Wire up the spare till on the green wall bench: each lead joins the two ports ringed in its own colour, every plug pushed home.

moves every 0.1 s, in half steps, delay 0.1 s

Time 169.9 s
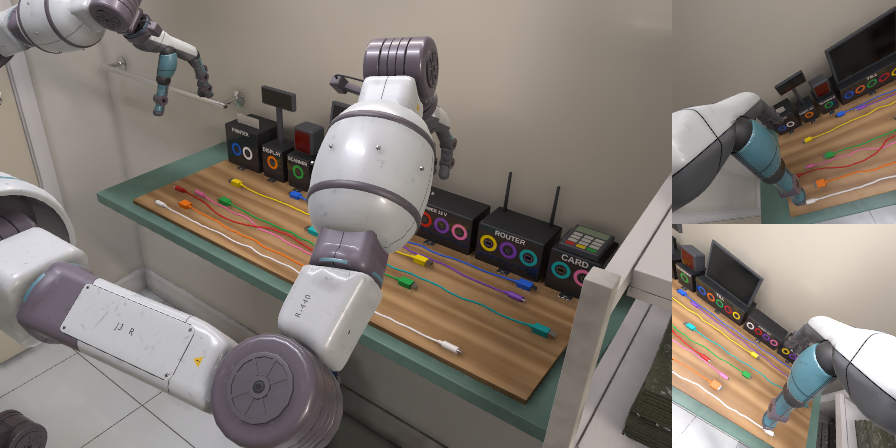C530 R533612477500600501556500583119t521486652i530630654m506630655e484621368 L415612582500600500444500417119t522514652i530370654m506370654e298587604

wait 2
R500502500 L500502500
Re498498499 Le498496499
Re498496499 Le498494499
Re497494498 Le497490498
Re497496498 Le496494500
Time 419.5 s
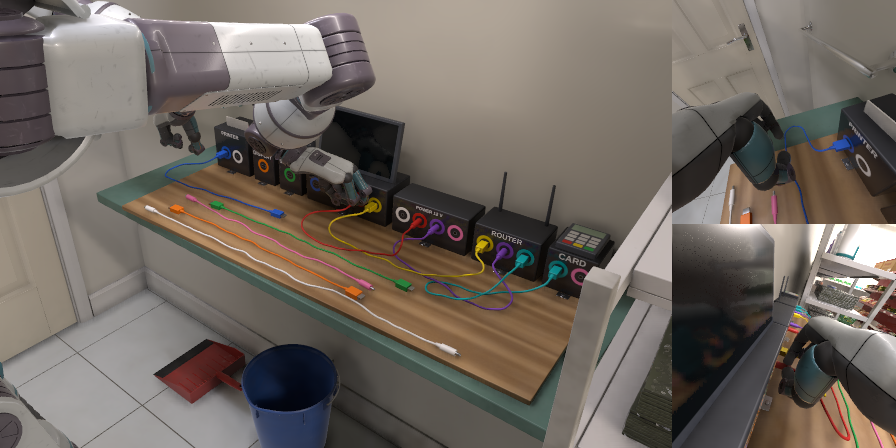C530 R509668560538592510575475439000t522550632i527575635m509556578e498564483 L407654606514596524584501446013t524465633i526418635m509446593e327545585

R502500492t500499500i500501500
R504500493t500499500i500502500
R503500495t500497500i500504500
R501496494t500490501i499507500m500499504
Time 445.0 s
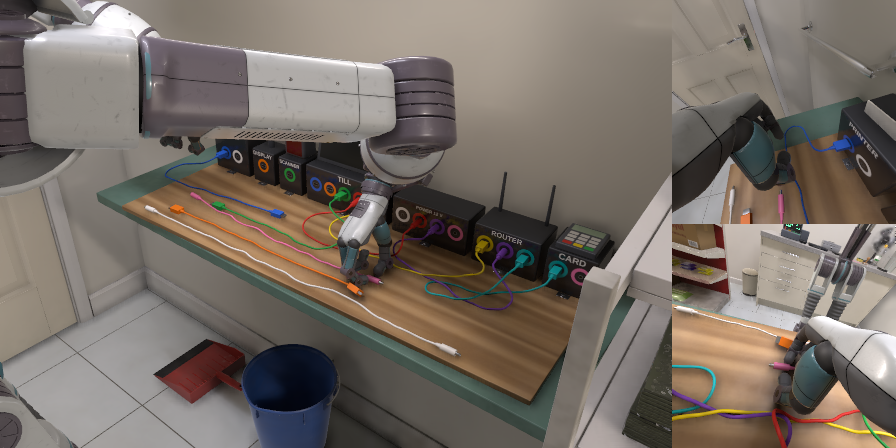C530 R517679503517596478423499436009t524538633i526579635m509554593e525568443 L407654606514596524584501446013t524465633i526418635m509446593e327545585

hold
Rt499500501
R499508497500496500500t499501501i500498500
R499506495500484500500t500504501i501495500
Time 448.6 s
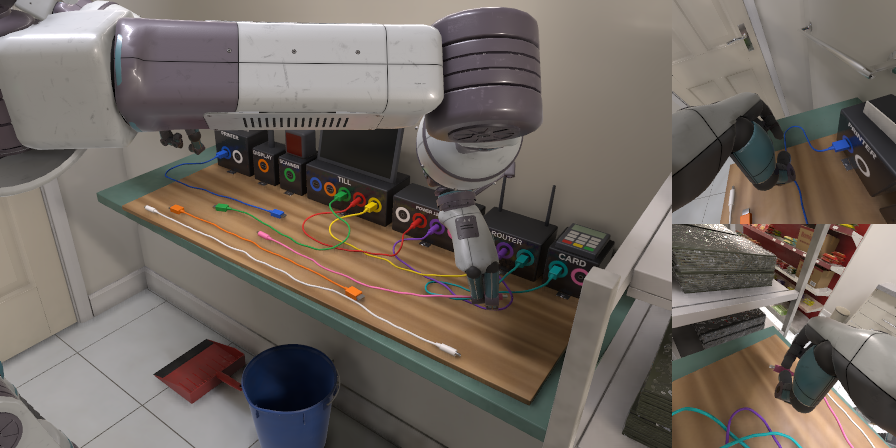C530 R570661459526596498495499400000t525543633i528567635m509556578e537548398 L407654606514596524584501446013t524465633i526418635m509446593e327545585

R560500485505470499500
R550500507509468501500e499508464
R542500516510466504500e498514461
R541502513511464505500
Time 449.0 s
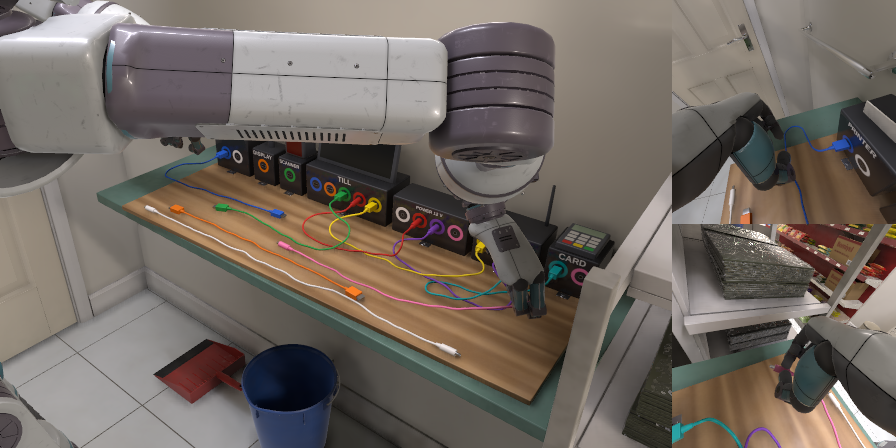C530 R582661457525597507517503401000t525543633i528567635m509556578e536549389 L407654606514596524584501446013t524465633i526418635m509446593e327545585

R540500515511462505500
R540500515510460506500
R537504516510460506500
R539506517512462507500
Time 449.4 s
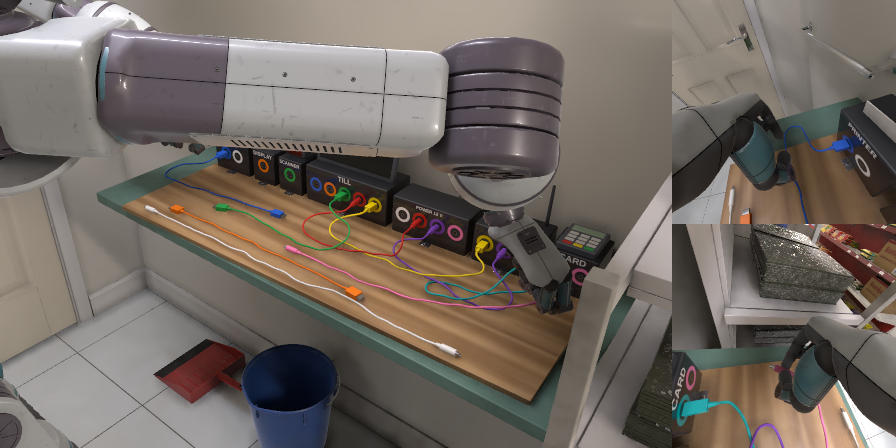C530 R589661460517597519542510410000t525543633i528567635m509556578e536548383 L407654606514596524584501446013t524465633i526418635m509446593e327545585

R537510520511462509500
R536514522508460510500
R530520523508460510500
R524520522508466510500
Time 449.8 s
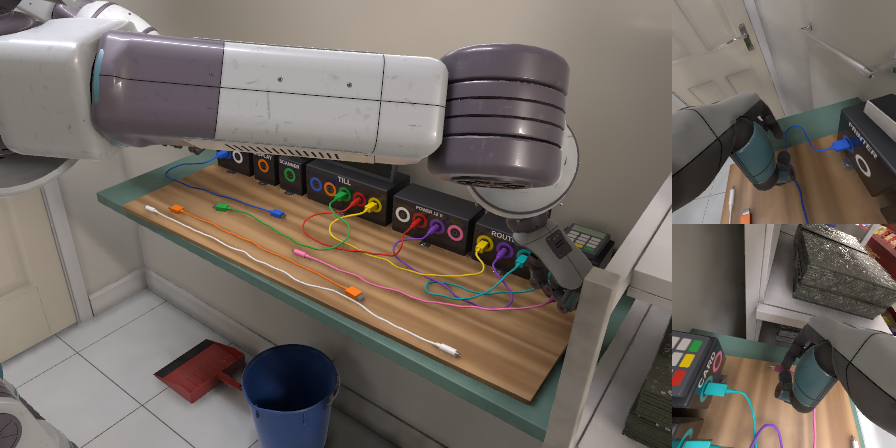C530 R596664464504596527564518425000t525543633i528567635m509556578e535549380 L407654606514596524584501446013t524465633i526418635m509446593e327545585

R515512514506480506500
hold
Rt503520489i504482488
Rt502516492i503485491
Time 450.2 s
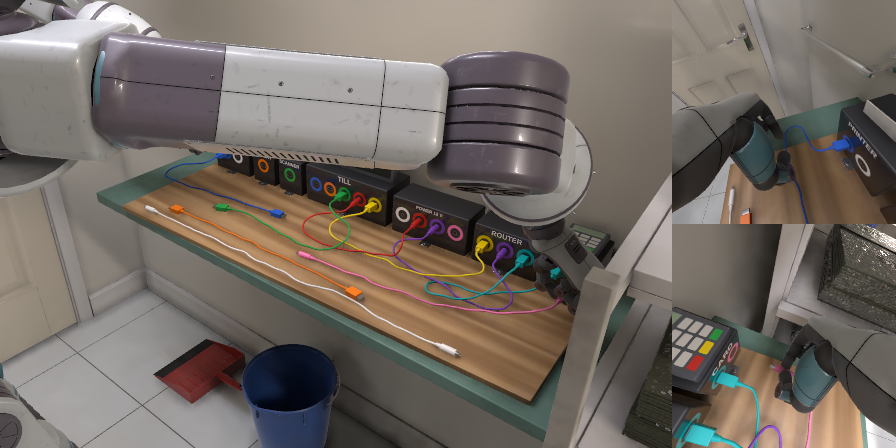C530 R599666467497595530572523434000t525543633i528567635m509556578e535550379 L407654606514596524584501446013t524465633i526418635m509446593e327545585

R499502502t501512494i502489494m500501498
Rt501509496i502492496m500501499
hold
Rm500500501
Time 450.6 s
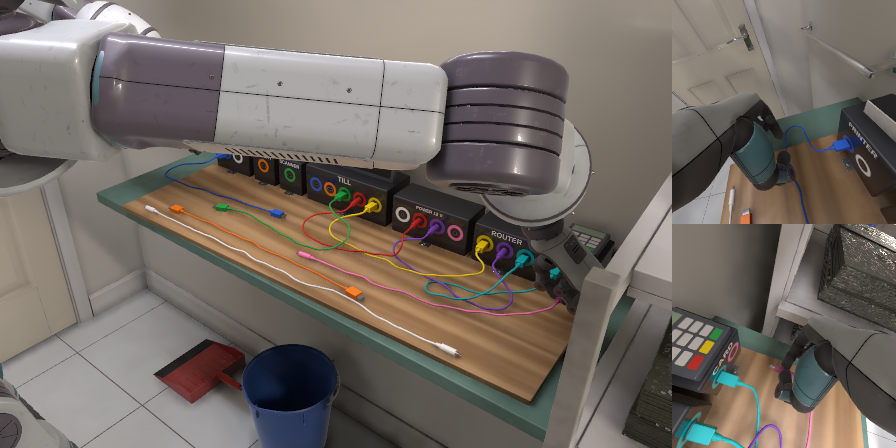C530 R598666467497595530572523434000t525543633i528567636m509556577e535550380 L407654606514596524584501446013t524465633i526418635m509446593e327545585

hold
R503500502
R515502514
R526504527500498500500e504502540
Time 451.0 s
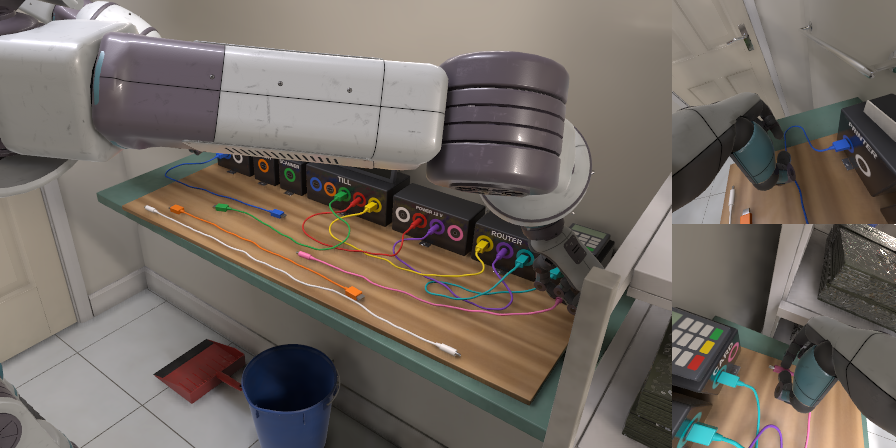C530 R599666467497595530572523434000t525542633i529567636m509556578e535551381 L407654606514596524584501446013t524465633i526418635m509446593e327545585

R532506536e505502550
R531506538500498500500i501491495
R528508531497498501500t502512494i501489494
R525502525t502514493i501488493
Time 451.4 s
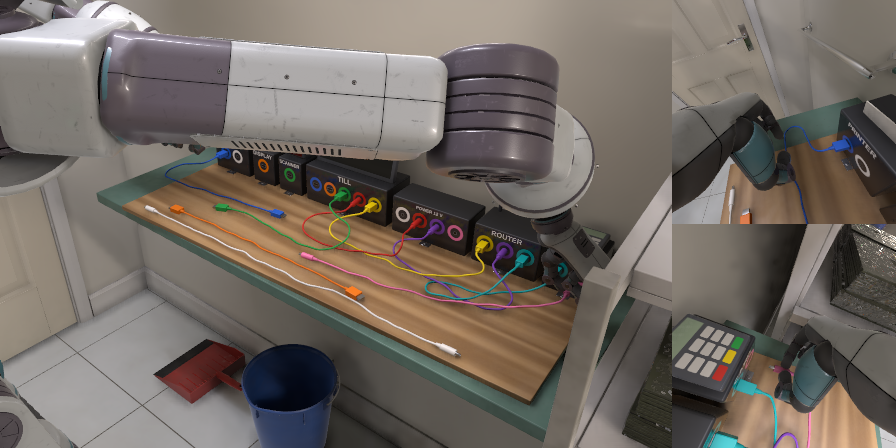C530 R605667474496595530572523435000t525542633i529567636m509556578e536552391 L407655606514596524584501446013t524465633i526418635m509446593e327546585

R518498520t502510495i501492495
R510502511
R505502508
hold
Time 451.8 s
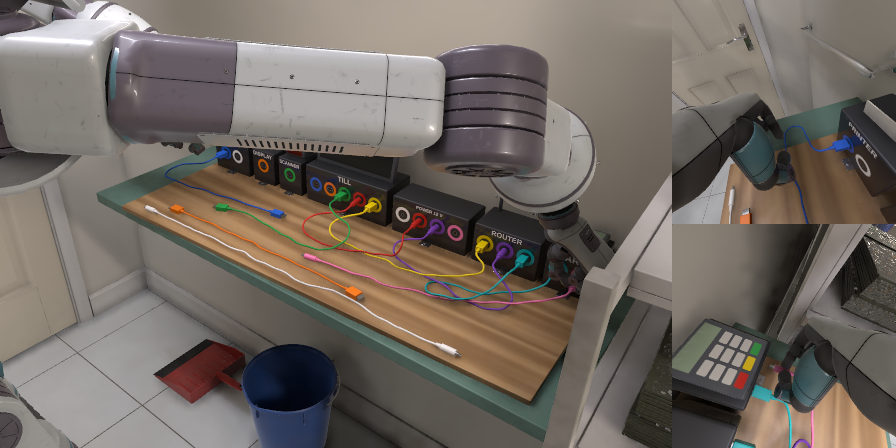C530 R608667478496596529573523435000t526543633i528567636m509556578e536553395 L407654606514596524584501446013t524465633i526418635m509446593e327545585

R500500500
hold
R500498500
R502498504500502500500
R505498508499502502500
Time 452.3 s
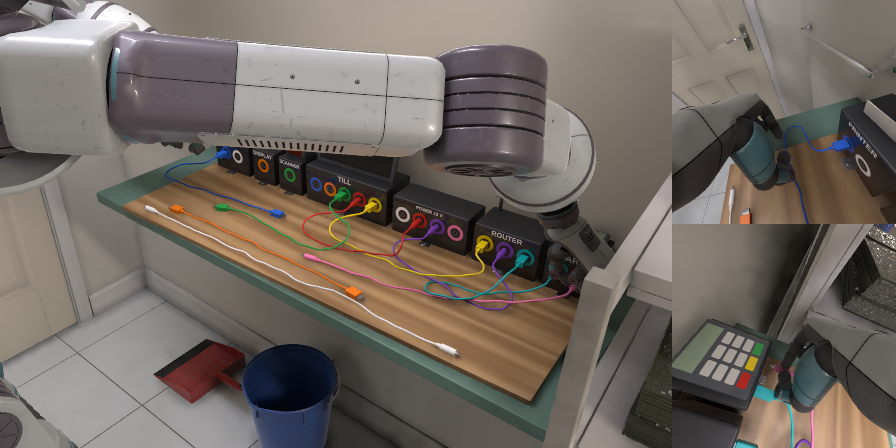C530 R608667478496596529573523435000t526543633i528567636m509556578e536553395 L407654606514596524584501446013t524465633i526418635m509446593e327545585

R506500509499502502500
R506500509
R506500509
R506498509
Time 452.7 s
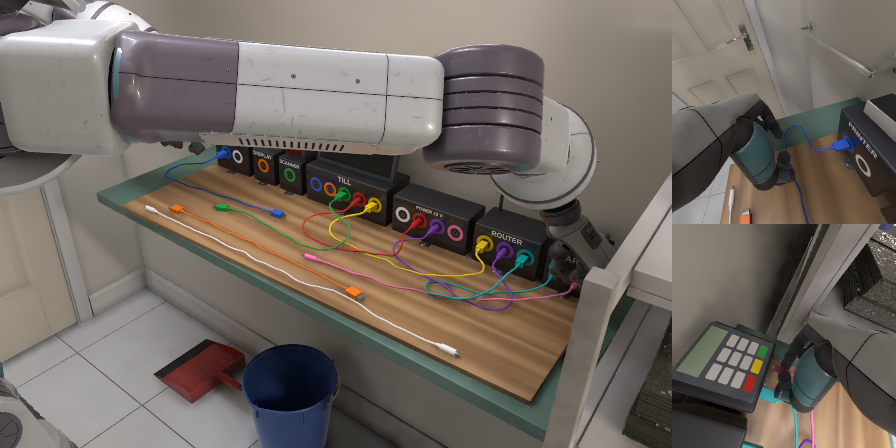C530 R609667480496596529572523434000t526543633i528567636m509556578e536553398 L407654606514596524584501446013t524465633i526418635m509446593e327545585

R505500508t501510495
Rt502512494i502489494
Rt502514492i502487492m500499501
Rt502516491i502485491
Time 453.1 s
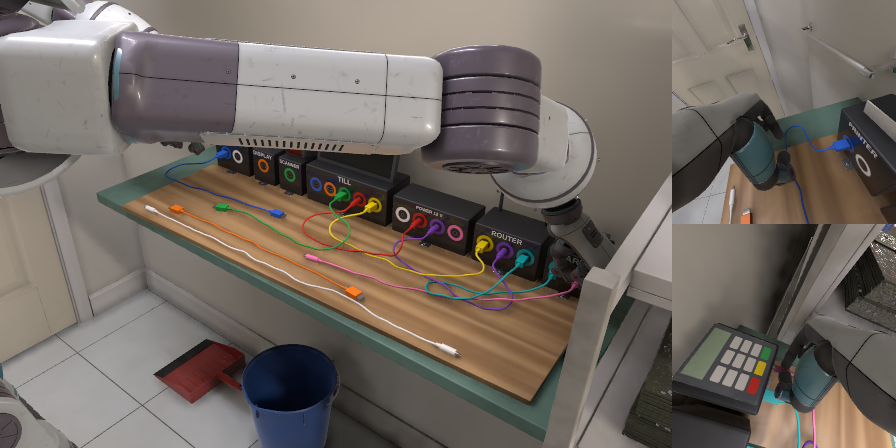C530 R610667480496596529572523434000t525543633i529567636m509556578e536554398 L407654606514596524584501446013t524465633i526418635m509446593e327545585

Rt503518490i501484489
R504498509t504523487i502479486
R508498514t504524485i503478484
R513500517t505526485i505476484
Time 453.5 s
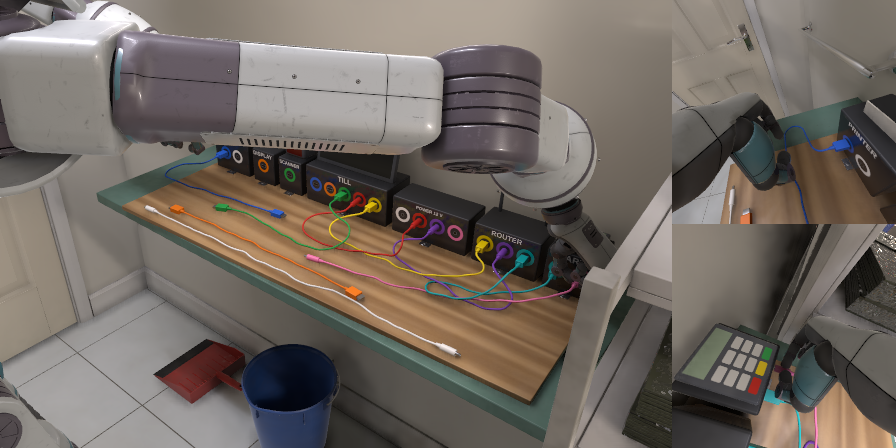C530 R610667481496596529572523434000t524543633i528567636m509555579e536554399 L407654606514596524584501446013t524465633i526418635m509446593e327545585

R515500518
R511502516
R509500512t505525485i506475482
R506500509
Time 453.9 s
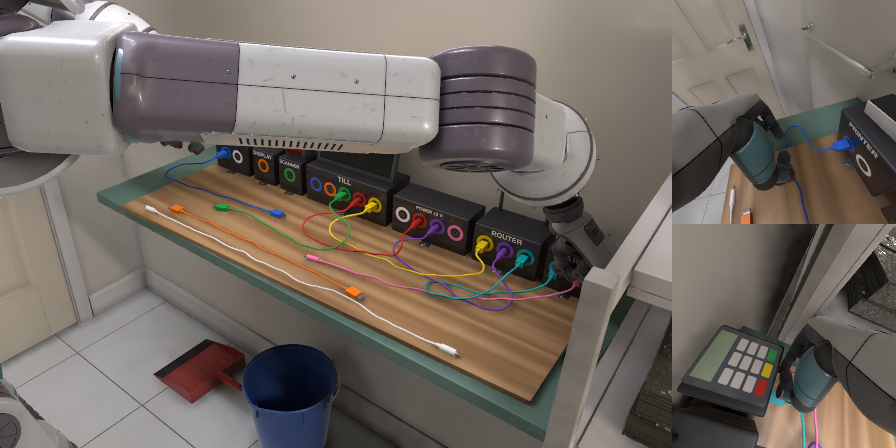C530 R611667482496596529572523434000t523544633i527567636m509555579e536555401 L407654606514596524584501446013t524465633i526418635m509446593e327545585

R501500503
R499500502
hold
hold
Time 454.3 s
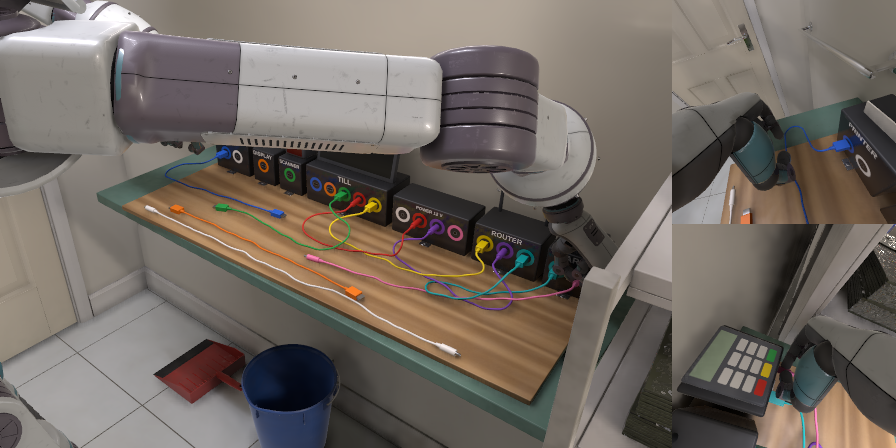C530 R611667482496596529572523434000t523543633i527567636m509555579e536554400 L407654606514596524584501446013t524465633i526418635m509446593e327545585

hold
R501500503t504524486i505476483
R499500502t502512494i503488493
R496500500t499500500i500499500
R496500500t500499500i499501500
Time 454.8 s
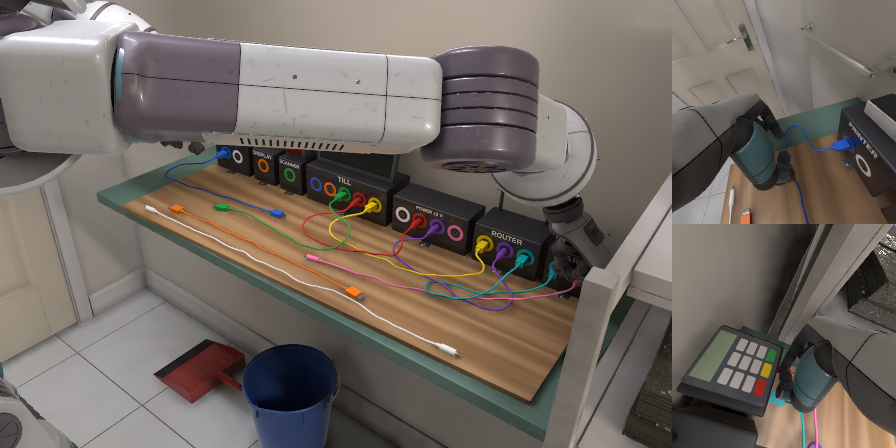C530 R611667481496596529572523434000t524543633i532567637m509555579e536554399 L407654606514596524584501446013t524465633i526418635m509446593e327545585

R496498502
R496500500t500499499i499501499
R494500499t500498500i499501500
Rt500494500i499505499m500500501
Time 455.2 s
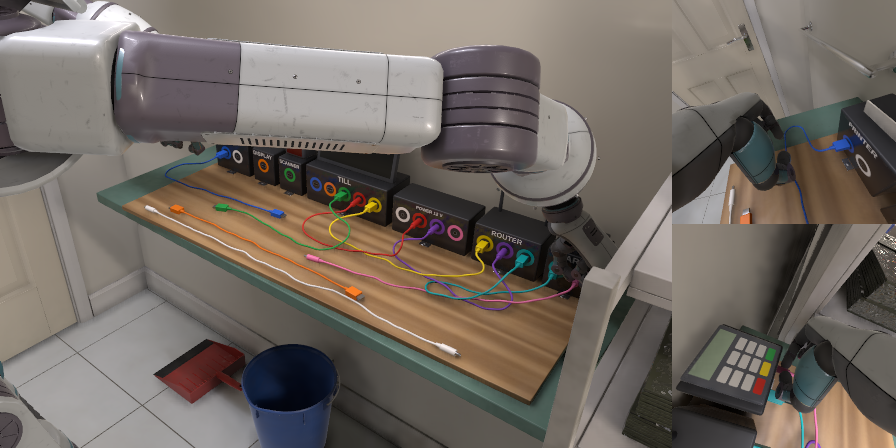C530 R610667482496596529572523434000t524542633i528569637m509555579e536554399 L407654606514596524584501446013t524465633i526418635m509446593e327545585

R495498497t500492500i498511498m500499507
R488480486t500495500i497512498m500498509
R476460474498498499500i498507499m500498509
R454452467499486497500t501502500i500501500m500500507
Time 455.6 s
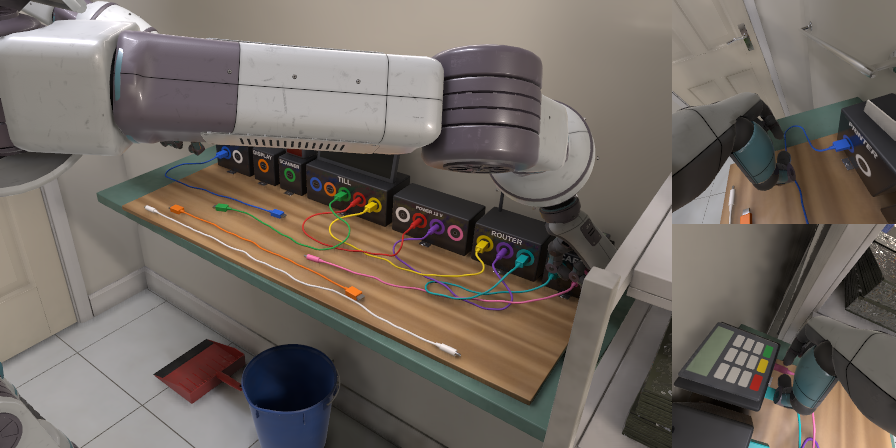C530 R609665479496596529572523434011t524535633i526580635m509554586e536551394 L407654606514596524584501446013t524465633i526418635m509446593e327545585

R432462473499472497500i500498500m500501505
R419480495499464497500t500502500i500498500e495474436
R413492520498460496500e495482462
R411500535498460496500m500500501e497490477
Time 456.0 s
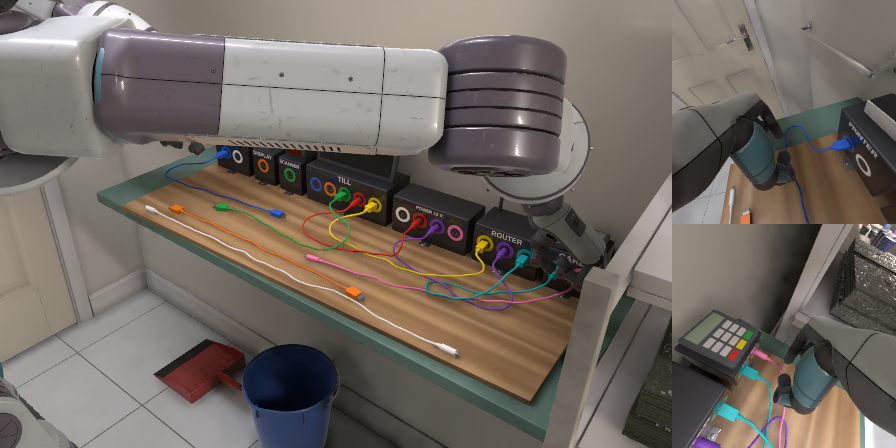C530 R595658476494596527584520449009t524537633i526579635m509554592e535546381 L407654606514596524584501446013t524465633i526418635m509446593e327545585

R410502536500460496500e498494480
R411502535502462497500
R412498533502462497500
R411498535502462497500
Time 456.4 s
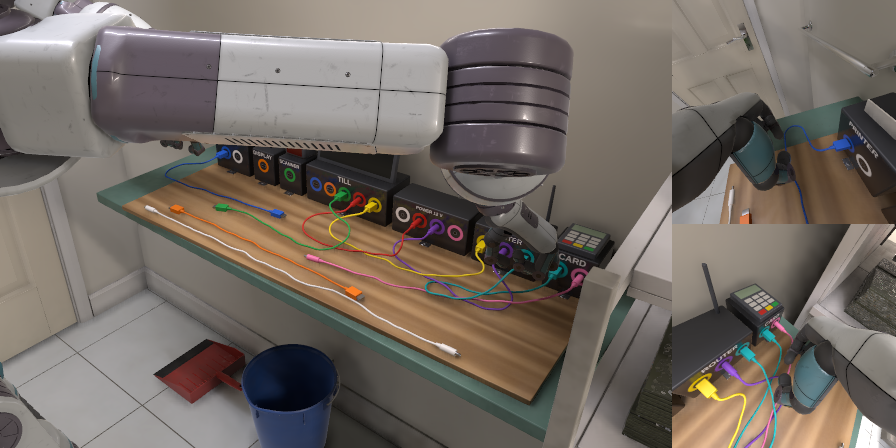C530 R576658483491597524595516474009t524538633i526579635m509554593e535545378 L407654607514596524584501446013t524465633i526418635m509446593e327545585

R409502534502460497500
R410502536502460497500e498516487
R411500535503460495500e497518489
R412502533503462495500
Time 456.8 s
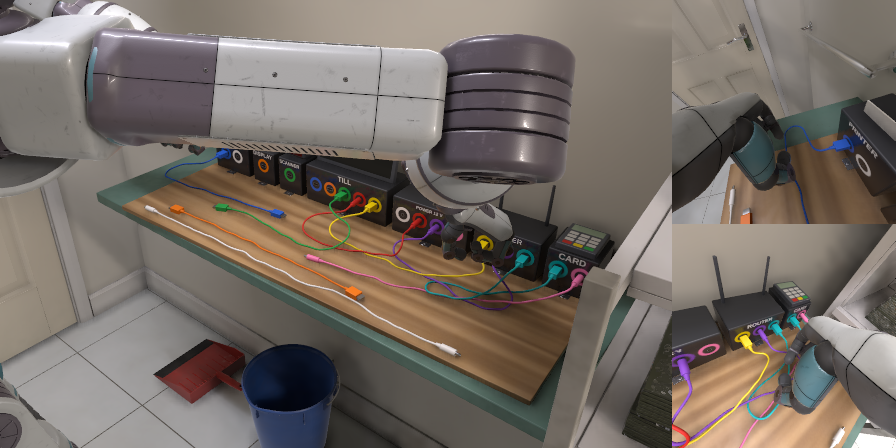C530 R558658490488597522599512502009t524538633i526579635m509554593e535548376 L407654606514596524584501446013t524465633i526418635m509446593e327546585

R412498533505462496500
R409502534504460498500
R411502535504460498500
R412500537504462498500e503500514
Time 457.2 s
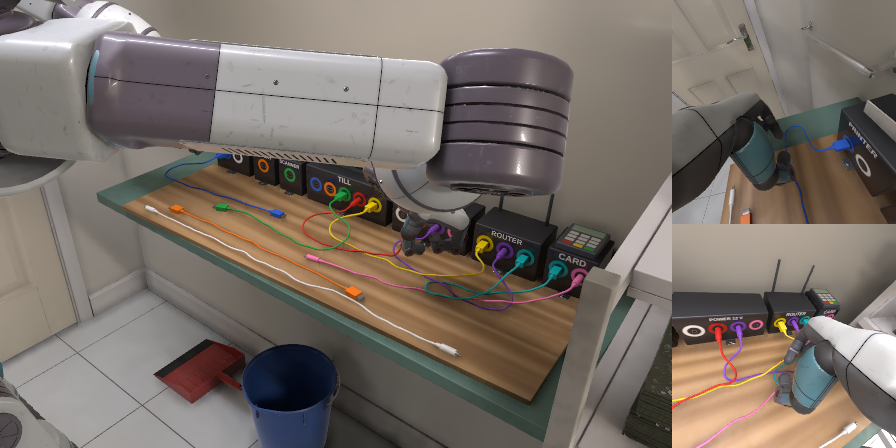C530 R539658497486597520595508529009t524538633i526579635m509554593e535549377 L407654606514596524584501446013t524465633i526418635m509446593e327545585

R411500535505462499500e504500521
R411500535505460499500e501514514
R412502533505460499500e499528509
R411500535507462497500e500522516
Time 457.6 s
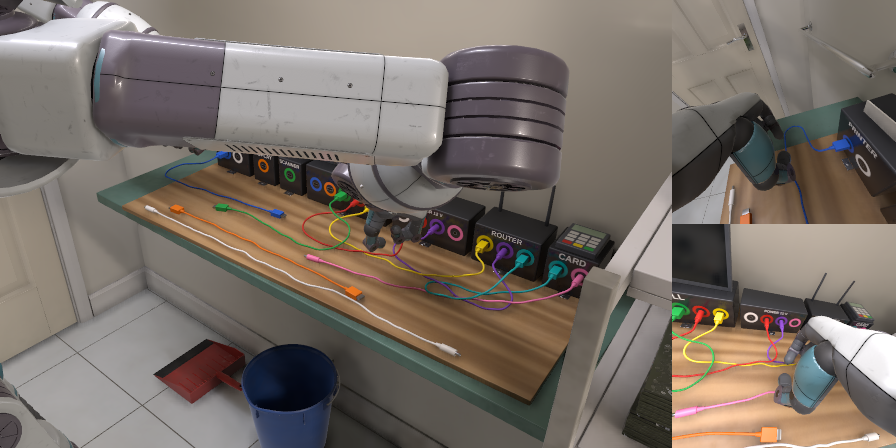C530 R521658504483597518584505554009t524538633i526579635m509554593e535552381 L407654606514596524584501446013t524465633i526418635m509446593e327545585

R412504533505462499500e502512527
R417508532505464499500e504510533
R427516528504466500500e502522524
R449530518504472500500e498538511
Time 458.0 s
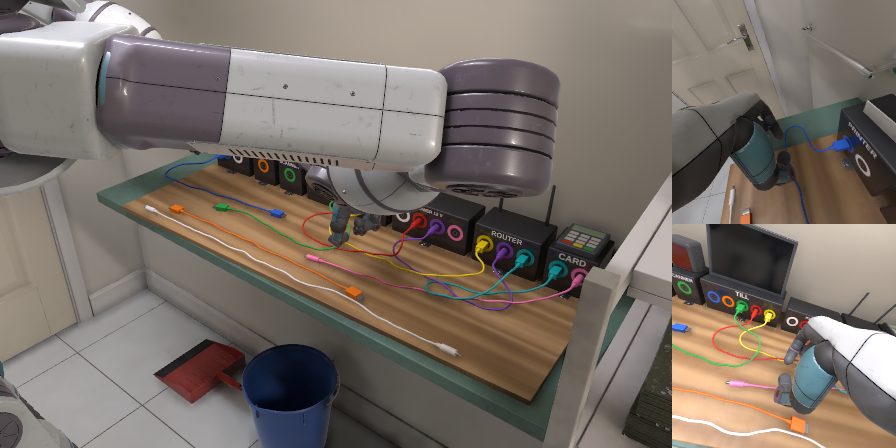C530 R503659511480597517567501574009t524538633i526579635m509554593e536555387 L407654606514596524584501446013t524465633i526418635m509446593e327546585

R475532510504478500500
R493528500503488502500
hold
R502500501
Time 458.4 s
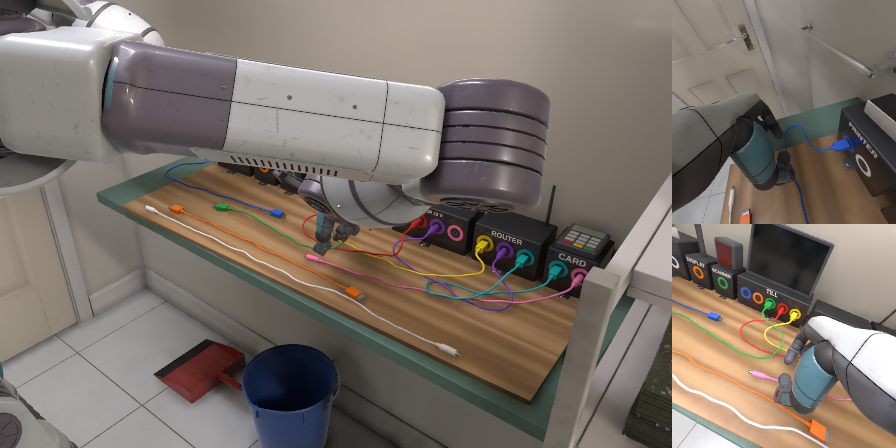C530 R498665513478596516556499583009t524538633i526579635m509554593e535559388 L407654606514596524584501446013t524465633i526418635m509446593e327545585

hold
hold
hold
R487522511
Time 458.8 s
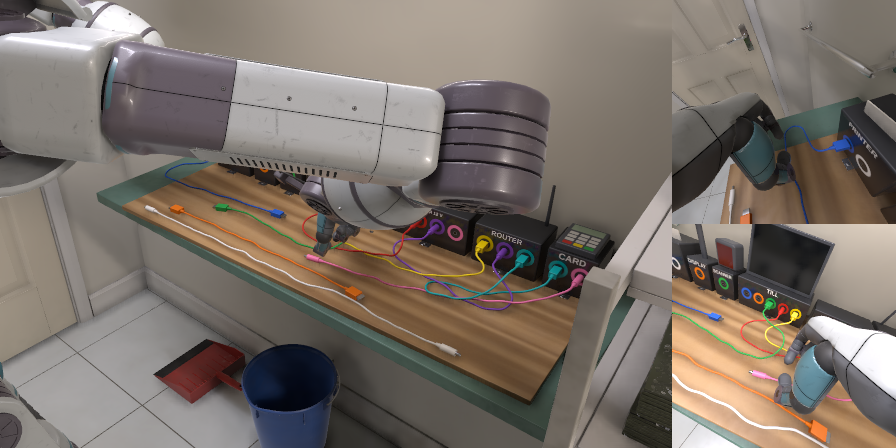C530 R498665513477596516556499583009t524538633i526579635m509554593e535559388 L407654606514596524584501446013t524465633i526418635m509446593e327545585

R470544522500502500500
R462558528
R467554527
R477546519
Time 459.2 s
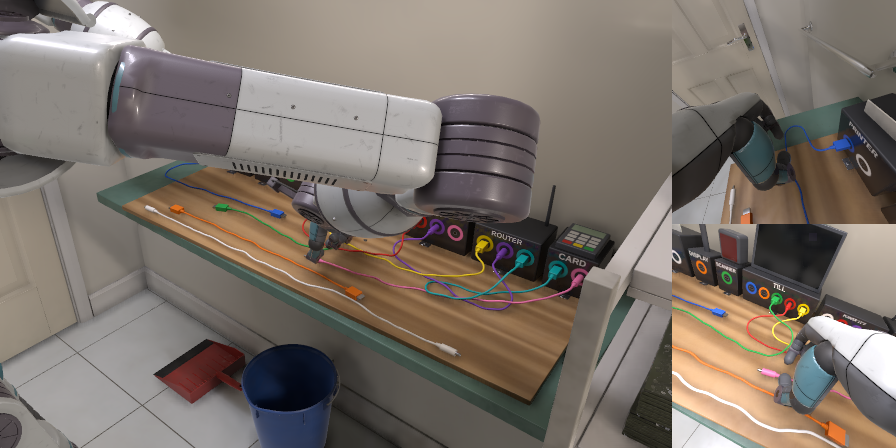C530 R492673517477596516557500582009t524538633i526579635m509554593e534568396 L407654606514596524584501446013t524465633i526418635m509446593e327545585

R486538508
R495522501
hold
Rt501502500i501497499m500500499
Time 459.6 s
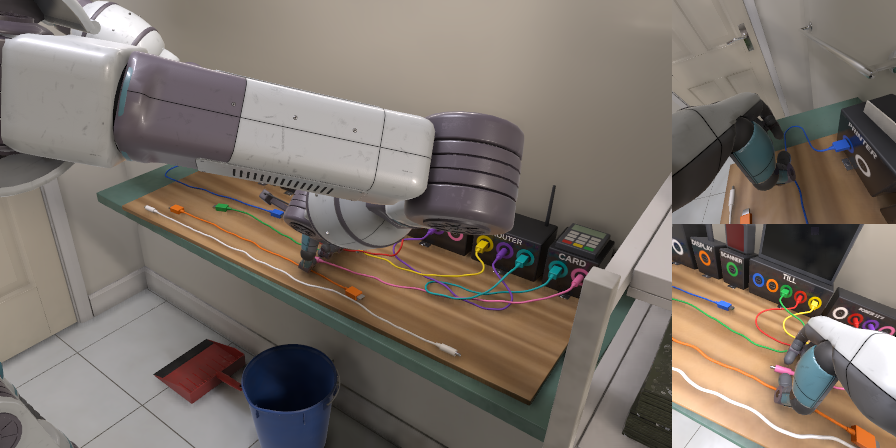C530 R490679519477596516557499582008t524538632i526579635m509554593e534571398 L407654606514596524584501446013t524465633i526418635m509446593e327545585

Rt501506498i501492497m500500496
Rt502512496i502487495
R502506501t503519492i503482491m500500496
R504504500t503522491i504482491m500500496
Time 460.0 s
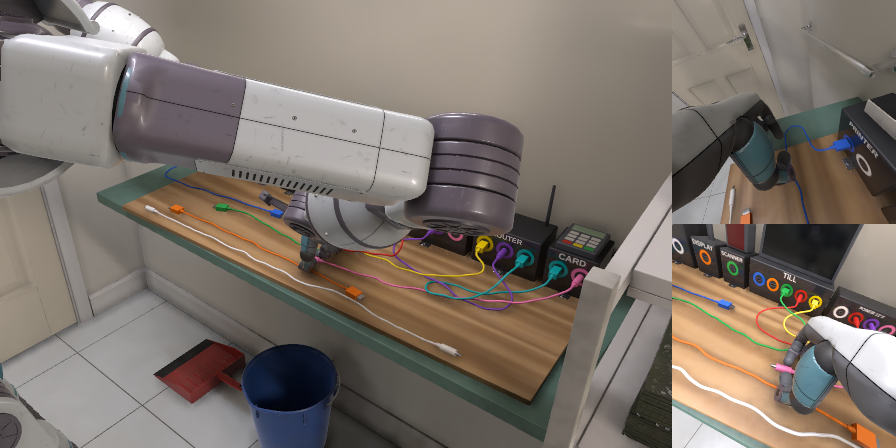C530 R490679518477596516557500582000t525543630i528571632m509554589e534571398 L407654606514596524584501446013t524465633i526418635m509446593e327546585

Rt503521491i504483491m500500496
Ri504482490m500500496
R503504502t502522489i504481489m500500496
Rt502522488i504480488m500500496
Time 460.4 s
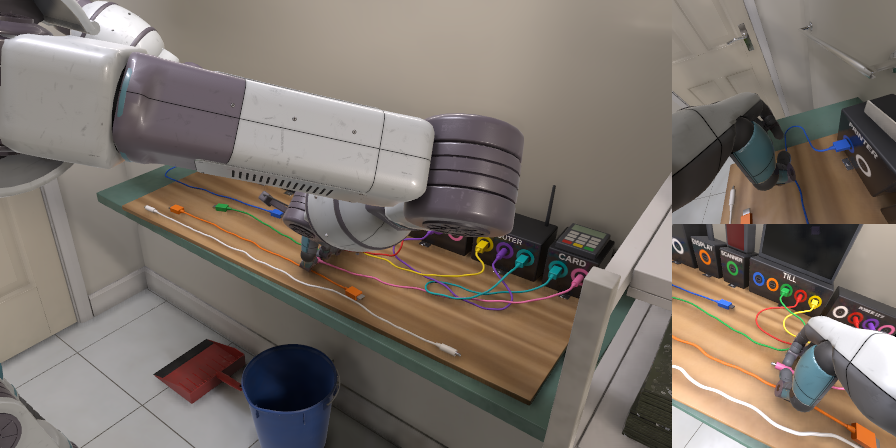C530 R490679518477596516557499582000t526546631i527570633m509554584e534571398 L407654606514596524584501446013t524465633i526418635m509446593e327545585

Rt502523488m500500496
hold
Ri504479487m500501498
hold
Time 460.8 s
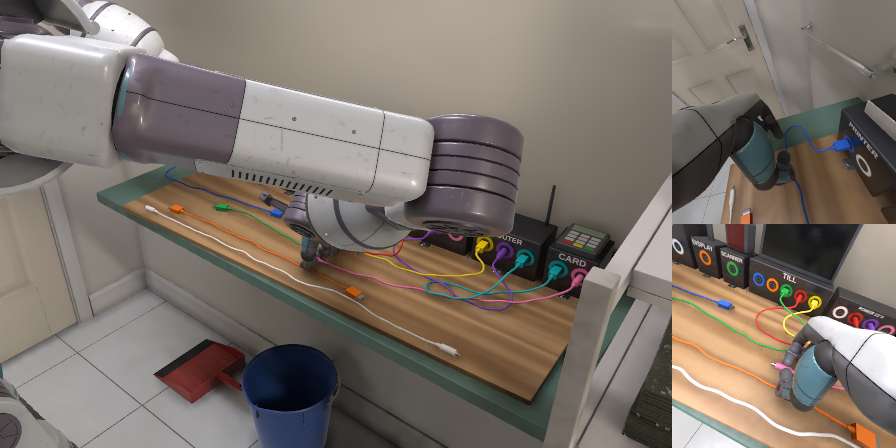C530 R490679518477596516557499582000t525546631i528570634m509554580e534571398 L407654606514596524584501446013t524465633i526418635m509446593e327545585

hold
hold
hold
R503486502500502500500
R503464502500506500500t503522488i504480488m500501499
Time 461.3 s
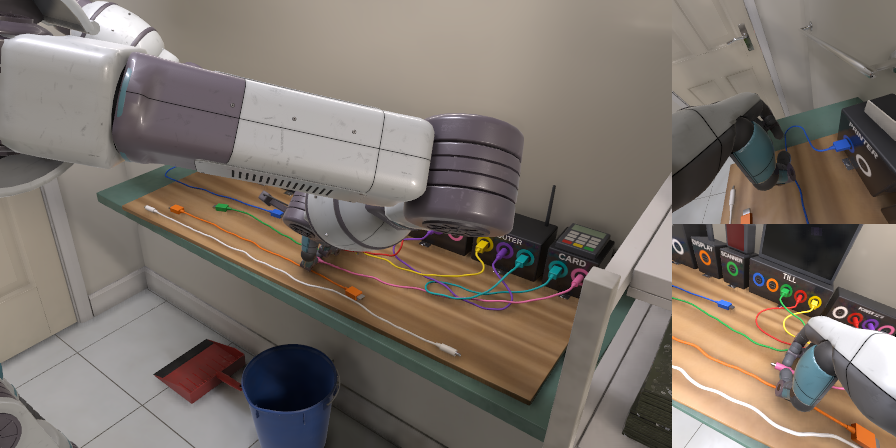C530 R490679518478596516557499582000t525546631i528570634m509555579e534571397 L407654606514596524584501446013t524465633i526418635m509446593e327545585

R501444503497518501500t503519490i504481489
R498440499495530501500t502516492i503484491m500501498
R501440498495538501500t501512494i502488493m500501497
R509444496495540501500t501511494i502489494m500500499
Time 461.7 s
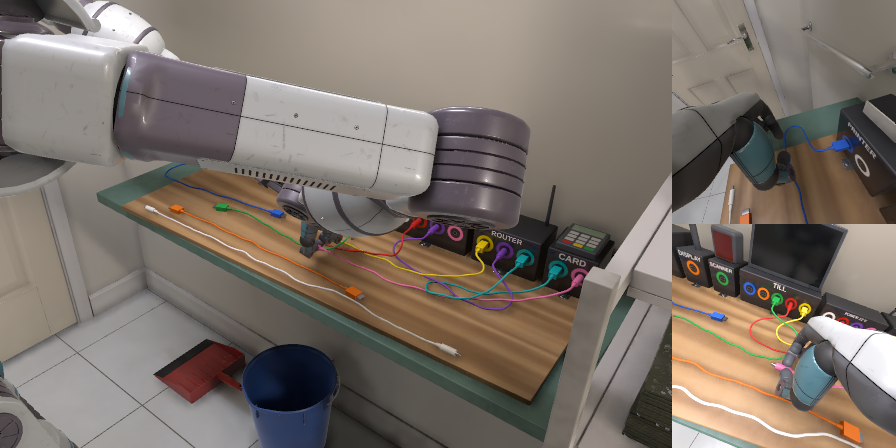C530 R490668519479596518569501572000t525546632i527570635m509556578e534568397 L407654606514596524584501446013t524465633i526418635m509446593e327545585

R526454492493540503500t502513493i503487493
R541466487495540504500t502515492i503485491m500499502e503484499
R552480485495540504500t502517490i503483489e502488497
R555492482495540504500t503519489i502481488e501494498
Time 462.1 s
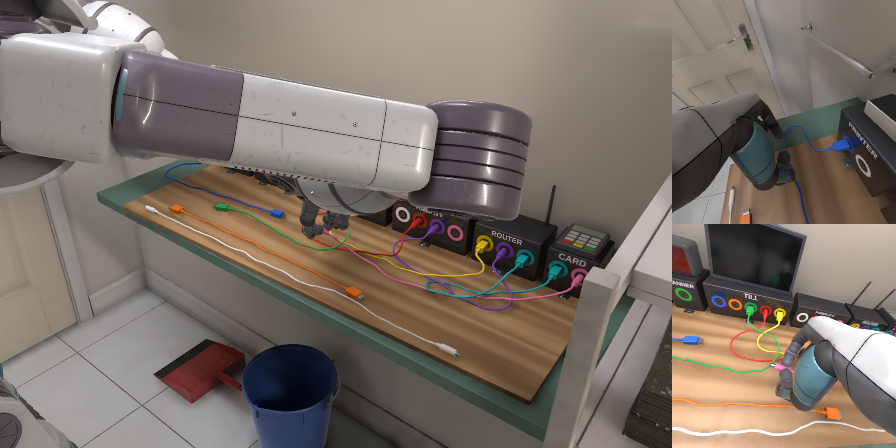C530 R496659517482596520586505550000t525546633i531570635m509556578e535566397 L407654606514596524584501446013t524465633i526418635m509446593e327545585

R558500482495540504500i500482489
R557502483496540502500
R557502483496540502500
R557504483495540504500
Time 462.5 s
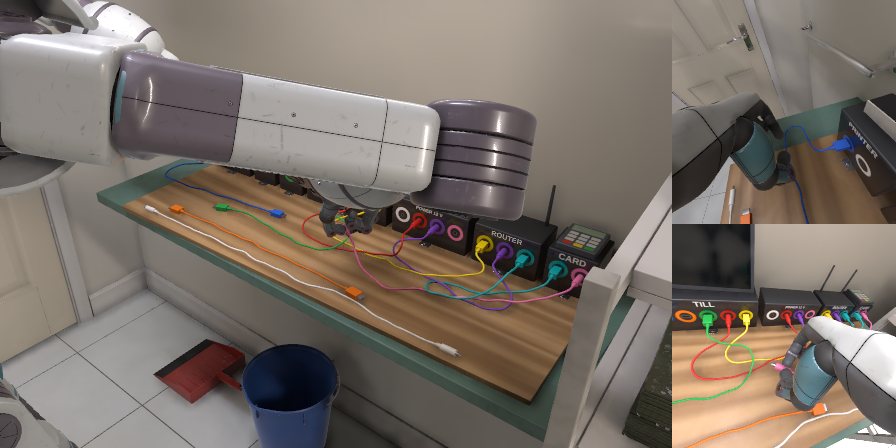C530 R508659513485596523597509524000t525546632i527570635m509556578e535566395 L407654606514596524584501446013t524465633i526418635m509446593e327545585

R557504483497540505500t503518490i504483489
R555502482497540505500
R556504481497540505500t502516491i503485490
R557502483498540503500t502514493i503486492
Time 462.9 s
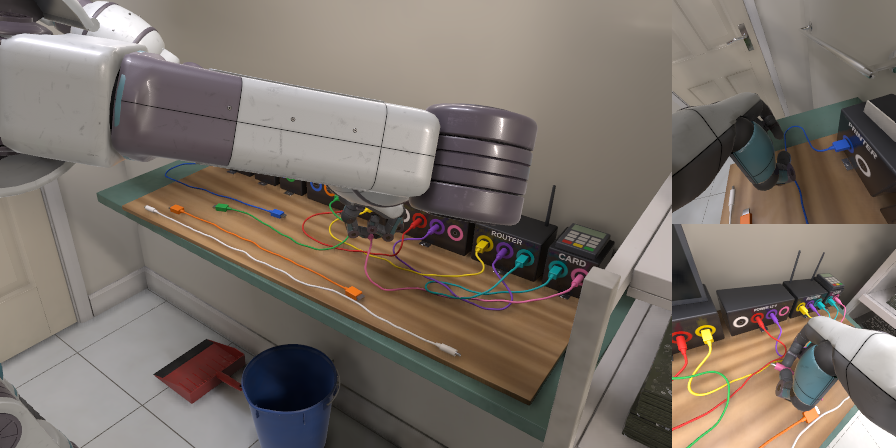C530 R520660510488596525599514496000t525546632i527570635m509556578e535567395 L407654606514596524584501446013t524465633i526418635m509446593e327545585

R557504483498538503500t503516491i503485490e500496504
R557502483500538504500t502514492i499486492
R557502483500540504500t503516491i502485491
R555508482499540506500t503518490i504483490
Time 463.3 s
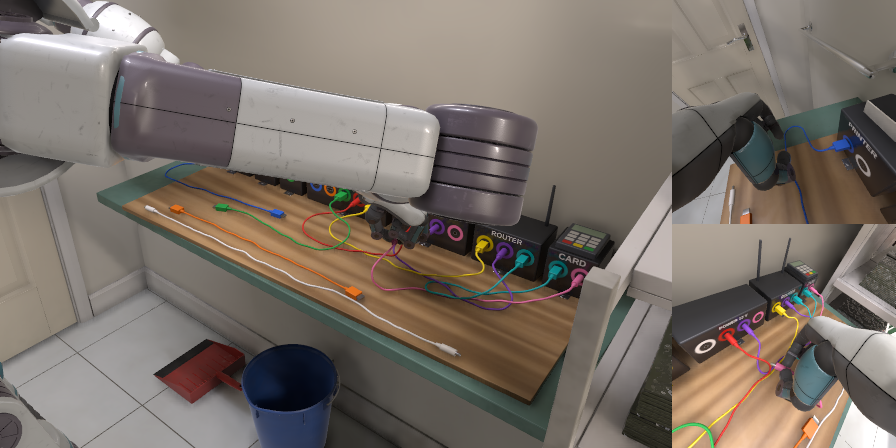C530 R532660507491596527593518469000t525546632i527570635m509556578e534566394 L407654606514596524584501446013t524465633i526418635m509446593e327545585

R556510489500540504500t503519489i504482489
R556512497500538504500
R547524508500538504500
R536528517502534504500
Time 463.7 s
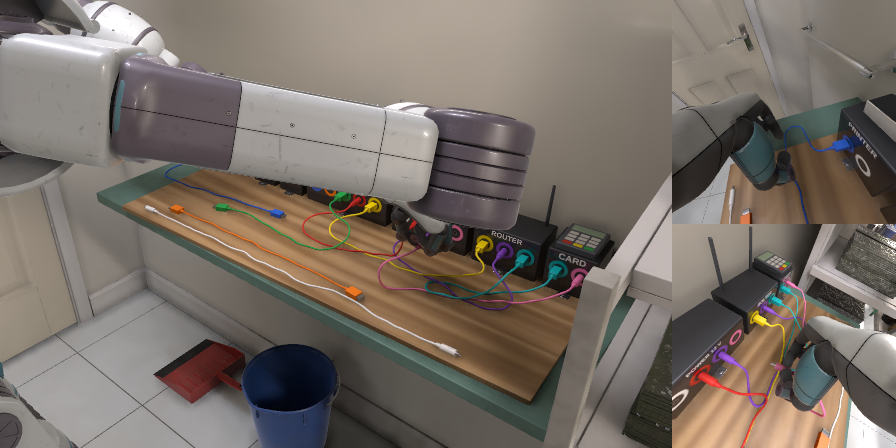C530 R543662505495596529580521444000t525546632i527570635m509556578e534569398 L407654606514596524584501446013t524465633i526418635m509446593e327545585

R518522516502522501500
R507508507
Rt503518490i504483490
R499498497500500500500t502514492i503487492m500500499
